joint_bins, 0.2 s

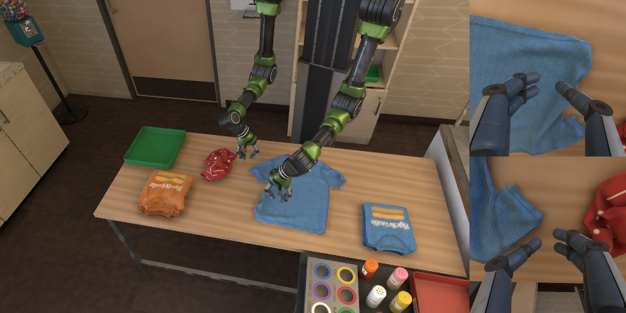R joints -4 -1 91 37 -105 71, 421 -133 94, 0 0 -100, 47 -88 0, 16, tips 0 -17 145, 12 16 147, -12 16 146. L joints -7 9 79 37 -67 109, 561 103 95, 7 0 -100, 37 -93 3, 22, tips 0 20 145, 12 -19 147, -12 -19 147. Torso joints 787. Base. Camera 1279 431 1190, -55 -41 -73, -55 84 -6

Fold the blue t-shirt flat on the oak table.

128 128 128 128 128 128 31 128 128 128 128 128 128 128 128 128 128 128 128 128 128 128 44 128 128 128 128 128 128 128 128 128 128 131 134 111
